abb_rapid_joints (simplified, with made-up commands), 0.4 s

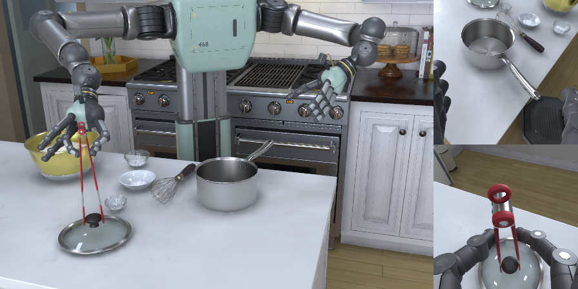R joints 109 78 -119 100 -26 -24 -161, 696 -508 229, 83 -13 -54, -14 -99 1, 17, tips 0 -18 144, 23 94 136, 0 17 146, -23 94 136. L joints 70 51 -59 92 -69 31 140, 564 120 239, -2 -82 -57, -100 -2 7, 126, tips 0 76 145, 23 -74 147, 0 -74 147, -23 -74 147. Torso joints 838. Camera 1801 -519 643, -89 27 -36, 30 95 -2
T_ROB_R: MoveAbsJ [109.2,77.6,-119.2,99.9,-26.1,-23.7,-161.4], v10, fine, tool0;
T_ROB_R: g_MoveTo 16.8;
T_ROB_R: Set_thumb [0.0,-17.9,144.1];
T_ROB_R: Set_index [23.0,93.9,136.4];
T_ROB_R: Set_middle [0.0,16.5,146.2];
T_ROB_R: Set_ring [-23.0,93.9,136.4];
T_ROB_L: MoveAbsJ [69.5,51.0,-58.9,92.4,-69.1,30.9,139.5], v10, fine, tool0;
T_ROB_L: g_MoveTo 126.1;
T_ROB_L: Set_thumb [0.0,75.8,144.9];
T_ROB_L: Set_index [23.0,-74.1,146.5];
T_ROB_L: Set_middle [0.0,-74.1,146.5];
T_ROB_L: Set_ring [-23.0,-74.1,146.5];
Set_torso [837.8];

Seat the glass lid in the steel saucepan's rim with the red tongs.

T_ROB_R: MoveAbsJ [109.9,77.8,-118.7,100.1,-27.7,-23.5,-161.1], v20, fine, tool0;
T_ROB_R: g_MoveTo 1.8;
T_ROB_R: Set_thumb [0.0,14.0,125.9];
T_ROB_R: Set_index [23.0,82.3,143.5];
T_ROB_R: Set_middle [0.0,-29.9,113.9];
T_ROB_R: Set_ring [-23.0,82.3,143.5];
T_ROB_L: MoveAbsJ [69.4,51.1,-58.9,92.6,-69.1,30.9,139.6], v10, fine, tool0;
